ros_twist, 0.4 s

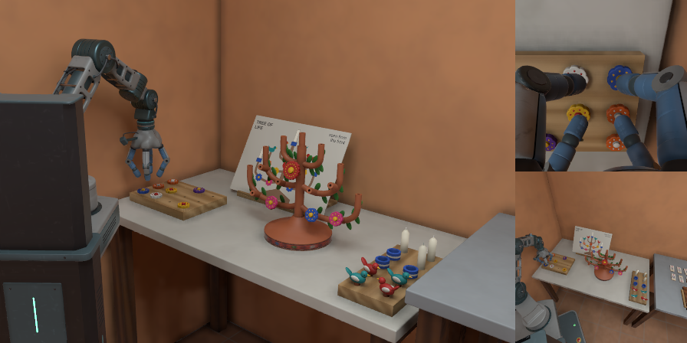R 593 -108 110, 1 -2 -100, 100 7 1, 52, tips 0 -36 157, 36 0 157, 0 36 157, -36 0 158. Base. Camera -1284 -445 712, 95 -2 -30, -2 -100 2

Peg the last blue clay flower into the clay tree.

twist: {linear: {x: 0.034, y: 0.052, z: -0.056}, angular: {x: 0.02, y: 0.02, z: -0.01}}
gripper: {position: 0.052}
thumb: {thumb_x: 0.000, thumb_y: 0.000, thumb_z: 0.000}
index: {index_x: 0.000, index_y: 0.000, index_z: 0.000}
middle: {middle_x: 0.000, middle_y: 0.000, middle_z: 0.000}
ring: {ring_x: 0.000, ring_y: 0.000, ring_z: 0.000}
cmd_vel: {linear: {x: 0.000, y: 0.000}, angular: {z: 0.000}}
